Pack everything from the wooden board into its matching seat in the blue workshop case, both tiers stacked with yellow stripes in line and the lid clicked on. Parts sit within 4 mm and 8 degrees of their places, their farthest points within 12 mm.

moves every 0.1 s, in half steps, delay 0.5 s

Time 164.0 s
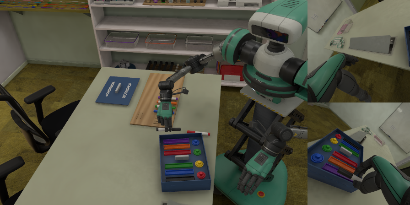C539 R503770521498598479492479403011t515533625i524558626m506560625r490542556l478541551e545745624 L578741420500600499578500562096t515512623i521394624m504394625r487393622l472396602e680708443

R521502386488496500500
R519502386488496500500
R519508390488494502500
R517514401490494502500
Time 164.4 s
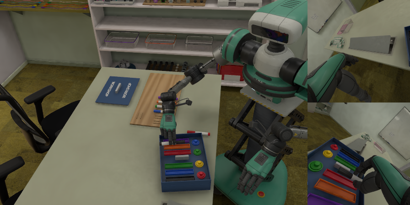C539 R507770494499595470497470405011t515533625i524558626m506559625r490542556l478541551e543748604 L578741420500600499578500562096t515512623i521394624m504394625r487393622l472396602e680708443

R513524428492496502500
R508530460
R505524485496500501500
hold
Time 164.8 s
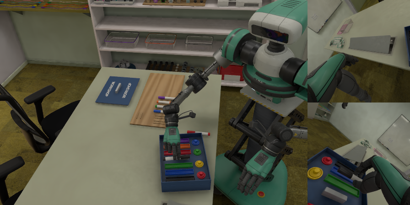C539 R510770474500593464500464407010t515533625i524558626m506559625r490543556l478541551e545748585 L578741420500600499578500562096t515512623i521394624m504394625r487393622l472396602e680708443

hold
hold
R500512498500506500500
R501524496500510500500
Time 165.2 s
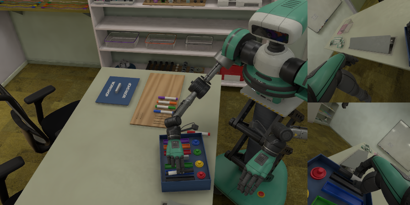C539 R512775461500591460503460409010t515533625i524558626m506559625r490543556l478541551e547747576 L578741420500600499578500562096t515512623i521394624m504394625r487393622l472396602e680708443

R502528498
R500522500t502512496i498492497m500496498
R500512500t501504499i499497499m500499499
R500502500t500499500i500501500m500501500
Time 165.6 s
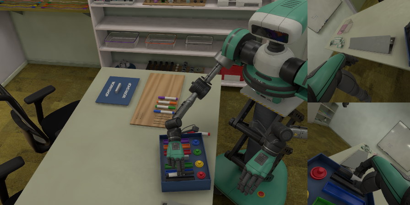C539 R512776460499591459502459409010t515533625i524558626m506559625r490543556l478541551e548747576 L578741420500600499578500562096t515512623i521394624m504394625r487393622l472396602e680708443

Rt500499500i500501500m500502500
Rt500498500i500502500m500502500
Rt500498500i500502500m500503500
Rt500496500i500507500m500505501r500499502l500500502
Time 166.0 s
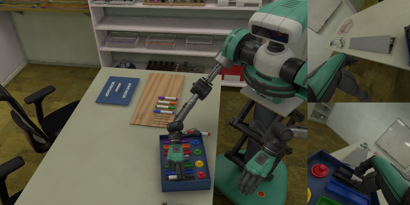C539 R512781460498591459499459409011t515533625i524559626m507559625r490543556l478541551e549749576 L578741420500600499578500562096t515512623i521394624m504394625r487393622l472396602e680708443

Ri500505499m500503500r500498506l500499503
Rm500502500r500499505l501498506
R500496500
R500480500t500497500i499503500m500504501r500500502l500500503
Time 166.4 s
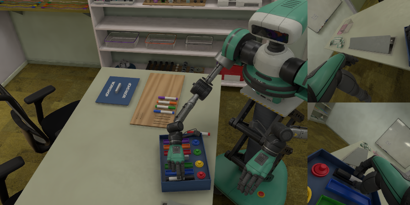C539 R512781460498591459499459409016t515531625i524561626m507562625r490543556l478541551e549749576 L578741420500600499578500562096t515512623i521394624m504394625r487393622l472396602e680708443

R501460504m500504500r500500502l500500502
R498448521r500500502
R495450546502500500500i500501500r500500502
R490468575504502499500r500500502l501500501
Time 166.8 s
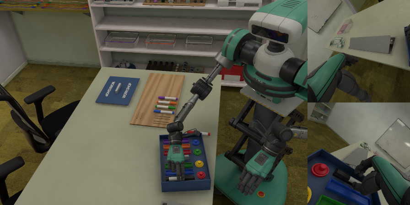C539 R512781460498591459499459409023t515528625i524566625m507565625r490541561l478540555e549749576 L578741420500600499578500562096t515512623i521394624m504394625r487393622l472396602e680708443

R489486598508504498500
R487498609510504498500r500499501
R485500611512504498500r500499501l500500501
R485500611512504498500
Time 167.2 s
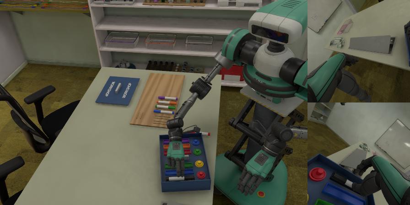C539 R512773463498591459499459409028t515525625i523568626m507569625r490541564l478539558e547748581 L578741420500600499578500562096t515512623i521394624m504394625r487393622l472396602e680708443

R487500611512504498500
R487500611512504498500
R485500613512504498500
R485500613512504498500
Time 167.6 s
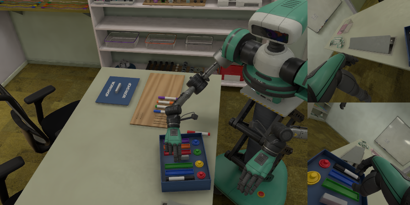C539 R509770483497593464496464407029t515525625i524569626m507569625r490541565l479539559e545750599 L578741420500600499578500562096t515512623i521394624m504394625r487393622l472396602e680708443

R485502611512504498500
R485502611512506498500
R485500611512506498500
R485500613512504498500
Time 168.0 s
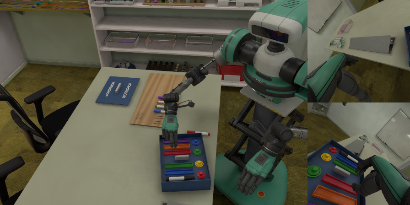C539 R507770506497596472493471404029t515525625i524569626m507569625r490540566l479539560e546748618 L578741420500600499578500562096t515512623i521394624m504394625r487393622l472396602e680708443

R483500613512504498500
R485500613512504498500
R485500611512506498500
R485500611512506498500
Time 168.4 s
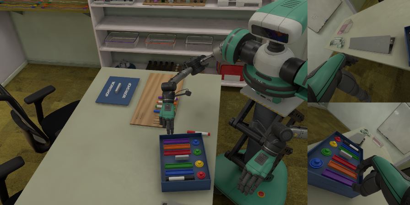C539 R504770529497598479489479403029t515525625i524569626m507569625r490540566l479539560e548740636 L578741420500600499578500562096t515512623i521394624m504394625r487393622l472396602e680708443

R483502613512504498500
R484504615512504498500
R485508611512506498500
R489524598512506498500
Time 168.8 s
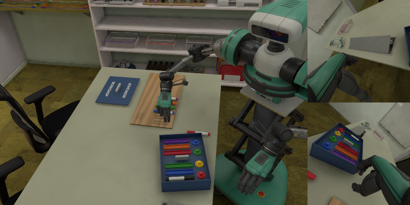C539 R501770555497599488485487402029t515525625i524569626m507569625r490540566l479539560e554729652 L578741420500600499578500562096t515512623i521394624m504394625r487393622l472396602e680708443

R489540580510504498500
R493548548
R498544519
R500528502
